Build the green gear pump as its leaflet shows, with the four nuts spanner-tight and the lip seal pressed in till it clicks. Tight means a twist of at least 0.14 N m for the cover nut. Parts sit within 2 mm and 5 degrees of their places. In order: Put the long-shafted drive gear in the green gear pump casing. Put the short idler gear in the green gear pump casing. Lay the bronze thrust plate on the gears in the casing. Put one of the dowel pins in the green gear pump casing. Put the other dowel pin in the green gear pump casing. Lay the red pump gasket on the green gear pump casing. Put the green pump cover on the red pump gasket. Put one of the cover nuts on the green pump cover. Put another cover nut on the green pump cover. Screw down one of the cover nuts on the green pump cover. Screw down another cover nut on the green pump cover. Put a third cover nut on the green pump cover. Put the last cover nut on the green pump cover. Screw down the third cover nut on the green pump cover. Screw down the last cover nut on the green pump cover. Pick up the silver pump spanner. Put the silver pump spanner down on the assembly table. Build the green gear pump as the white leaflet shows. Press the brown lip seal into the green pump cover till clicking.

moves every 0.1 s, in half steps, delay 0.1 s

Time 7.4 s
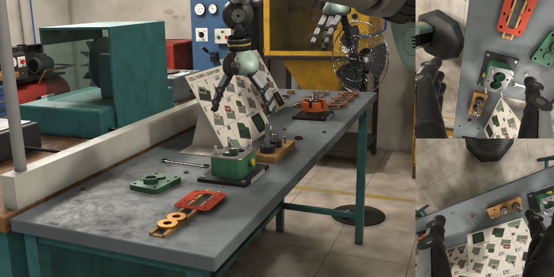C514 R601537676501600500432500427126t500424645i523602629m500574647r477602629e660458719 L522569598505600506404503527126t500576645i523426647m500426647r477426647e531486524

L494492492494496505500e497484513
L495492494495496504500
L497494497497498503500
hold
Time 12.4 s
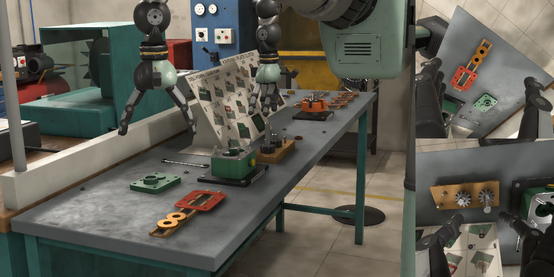C514 R547585669500600500457500410054t500457645i523602629m500528647r477602629e593481717 L473567536500600500400500493126t500576645i523426647m500426647r477426647e504483472

Rt500510500m500495500
Rt500511499
Rt500512499m500497500
R504498499t500505500m500499500
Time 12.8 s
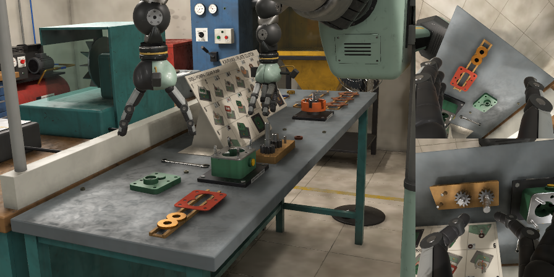C514 R547585669500600500457500410039t500466645i523602629m500523647r477602629e593481717 L473567536500600500400500493126t500576645i523426647m500426647r477426647e504483472

Rt500506499i500498502m500488497r500498502
R502498499t500501500i500501500m500499500r500501500
Rt500504500
Rt500504499i500499500m500498499r500499500
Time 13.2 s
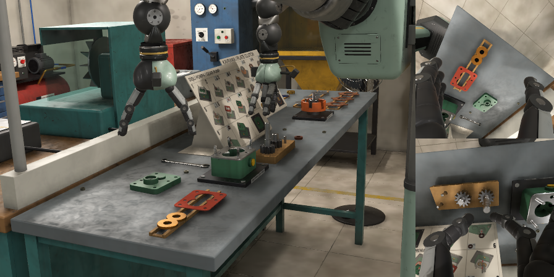C514 R547585669500600500457500410025t500473645i523602630m500516645r477602630e593481717 L473567536500600500400500493126t500576645i523426647m500426647r477426647e504483472

R500514500t500501500i500499500m500503500r500499500
R494538499t500502501i500501499m500503501r500501499
R493556498t500505499i500502498m500494498r500502498
R499560498t500510497i500499500m500484495r500499500
